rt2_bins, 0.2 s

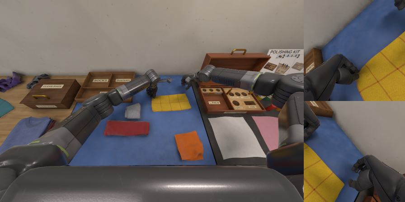R 590 -248 69, 0 -1 -100, 94 35 0, 28, tips 15 25 124, 21 68 126, 4 69 125, -13 69 122, -28 71 109. L 536 -17 21, -31 0 -95, -95 -1 31, 0, tips 16 -39 125, 23 -52 126, 4 -49 125, -13 -47 122, -28 -49 109. Base. Head 0 54. Camera 69 -2 623, 57 0 -82, 0 -100 0

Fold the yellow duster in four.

0 114 126 137 128 128 148 179 128 128 128 128 128 128 128 128 128 128 128 128 128 128 128 128 128 128 128 128 128 255 128 128 128 128 128 128 128 128 128 128 128 128 128 128 128 128 128 128 128 128
